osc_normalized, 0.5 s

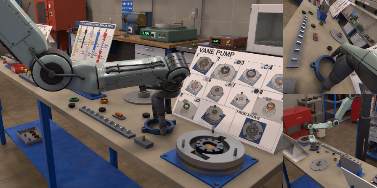R 548 334 22, 0 0 -100, -28 96 0, 82, tips 19 -13 148, 20 125 148, 8 53 89, -14 48 80. Base. Camera 622 -575 430, -14 94 -31, 99 15 0

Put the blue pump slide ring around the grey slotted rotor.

[0.000, 0.000, 0.000, 0.000, 0.000, 0.000, 0.02, 0.001, 0.087, 0.012, 0.001, -0.099, 0.014, 0.000, 0.000, -0.010, 0.000, 0.000, -0.010, 0.000, 0.000, 0.000]
